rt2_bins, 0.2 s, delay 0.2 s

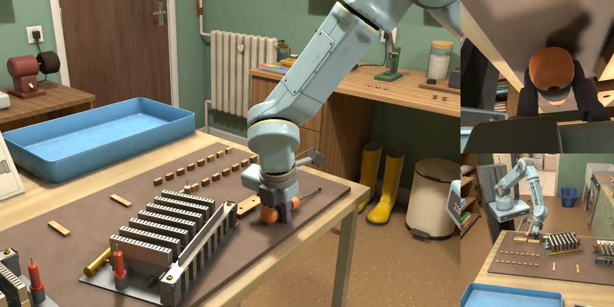R 548 42 27, -16 -20 -97, 79 -62 0, 32. Base. Camera 616 791 476, 4 -92 -40, -100 -5 1

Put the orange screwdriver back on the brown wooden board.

0 128 128 128 128 128 128 93 128 128 128
